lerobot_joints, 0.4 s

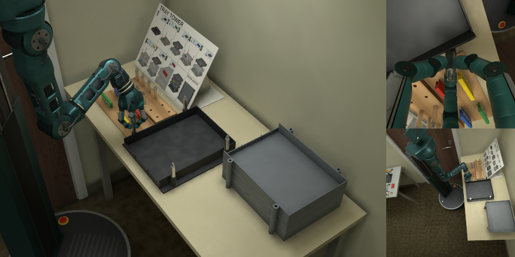R joints -57 -3 116 -39 -98 -116, 293 205 96, 0 0 -100, -95 30 0, 10, tips 0 -14 152, 12 7 152, -11 6 152. Torso joints 747. Base. Camera 650 -1141 1363, -7 73 -68, 100 10 0
{"j1.pos": -57.2, "j2.pos": -3.5, "j3.pos": 116.1, "j4.pos": -38.6, "j5.pos": -97.9, "j6.pos": -116.1, "grip.pos": 7, "thumb_x.pos": 0.0, "thumb_y.pos": -13.6, "thumb_z.pos": 152.5, "index_x.pos": 11.9, "index_y.pos": 6.9, "index_z.pos": 152.0, "middle_x.pos": -11.2, "middle_y.pos": 6.4, "middle_z.pos": 152.2, "t1.pos": 747.1, "forward.pos": 0.0, "left.pos": 0.0, "turn_left.pos": 0.0}

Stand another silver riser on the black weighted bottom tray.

{"j1.pos": -57.2, "j2.pos": -3.5, "j3.pos": 116.1, "j4.pos": -38.6, "j5.pos": -98.0, "j6.pos": -116.1, "grip.pos": 12, "thumb_x.pos": 0.0, "thumb_y.pos": -17.9, "thumb_z.pos": 151.7, "index_x.pos": 15.4, "index_y.pos": 8.7, "index_z.pos": 151.5, "middle_x.pos": -14.6, "middle_y.pos": 8.3, "middle_z.pos": 151.6, "t1.pos": 747.1, "forward.pos": 0.0, "left.pos": 0.0, "turn_left.pos": 0.0}
